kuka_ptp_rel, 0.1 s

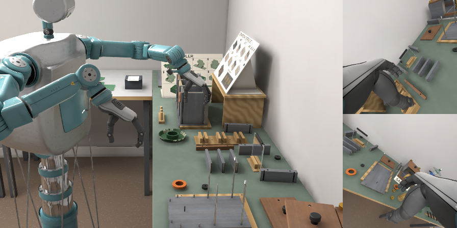R joints 64 69 -47 125 61 -83 49, 458 -312 303, 0 0 -100, 100 0 0, 71, tips 15 4 124, 24 89 125, 7 90 125. L joints 81 50 -75 97 55 -70 49, 577 260 251, 0 0 -100, -100 0 0, 70, tips 15 -4 124, 23 -89 126, 7 -89 125. Torso joints 381. Base. Camera 831 -1275 788, -22 91 -36, 97 24 2

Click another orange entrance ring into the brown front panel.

R: PTP_REL {A1 -0.04, A2 0.07, A3 0.01, A4 -0.03, A5 0.03, A6 0.10, A7 -0.05}
R: GRIP(70.5)
L: PTP_REL {A1 0.02, A2 -0.05, A3 -0.01, A4 0.00, A5 -0.03, A6 -0.05, A7 0.04}
L: GRIP(70.2)
SET_base({forward 0.2, left -7.8, turn_left -0.34})
